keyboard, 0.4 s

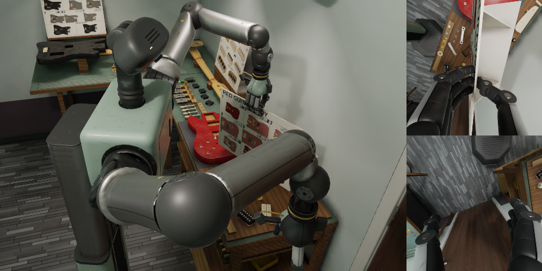R 219 707 503, 0 100 -1, 6 1 100, 126, tips 0 -75 145, 23 74 147, 0 74 147, -23 74 147. L 231 721 1177, 6 100 5, 76 -8 65, 0, tips 0 8 143, 23 -8 146, 0 -7 146, -23 -7 146. Base. Camera 1122, 1 59 81, 100 -2 0

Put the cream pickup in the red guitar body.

R> d1 f1 s2 L> d1 s2 thumb 0 2 1 ring 0 1 -1 B -10 39 7.0
